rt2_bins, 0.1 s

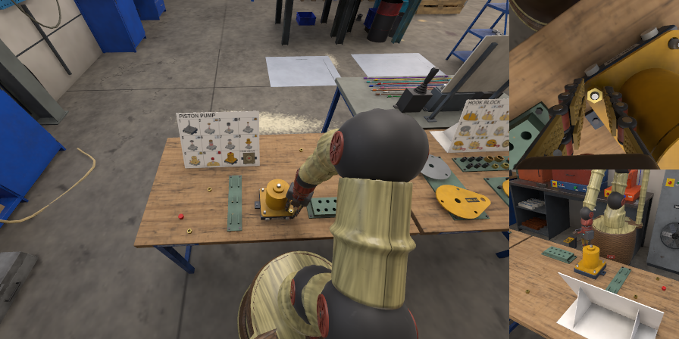R 351 -160 903, 6 3 -100, 77 63 7, 25. Base. Camera 43 160 1734, 56 -25 -79, -40 -92 0

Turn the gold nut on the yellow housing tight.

0 128 128 128 127 128 129 236 128 128 128
